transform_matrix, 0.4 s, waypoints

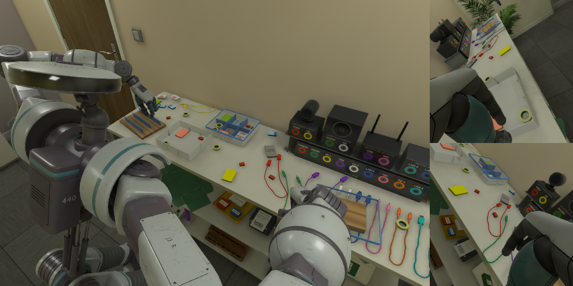R 392 -567 164, 1 -1 -100, 87 50 0, 46, tips 21 13 153, 21 103 154, 8 55 93. L 558 312 177, 3 3 -100, -15 99 2, 3, tips 22 -42 153, 24 -75 155, 8 -54 93. Base. Camera -162 -666 943, 60 46 -65, 58 -82 -5
right matrix: -0.495 0.869 0.008 0.392 0.869 0.495 -0.009 -0.567 -0.012 0.002 -1.000 0.164; gripper: 0.046; thumb: 0.021 0.013 0.153; index: 0.021 0.103 0.154; middle: 0.008 0.055 0.093
left matrix: -0.988 -0.154 0.028 0.558 -0.153 0.988 0.029 0.312 -0.032 0.024 -0.999 0.177; gripper: 0.003; thumb: 0.022 -0.042 0.153; index: 0.024 -0.075 0.155; middle: 0.008 -0.054 0.093
base: 0.000 0.000 0.000

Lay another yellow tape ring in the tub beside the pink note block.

right matrix: -0.495 0.869 0.007 0.392 0.869 0.495 -0.010 -0.567 -0.012 0.001 -1.000 0.164; thumb: 0.021 0.012 0.153; middle: 0.009 0.055 0.093
left matrix: -0.889 -0.455 0.055 0.580 -0.456 0.890 -0.009 0.453 -0.045 -0.033 -0.998 0.172; thumb: 0.022 -0.041 0.153; middle: 0.008 -0.054 0.092
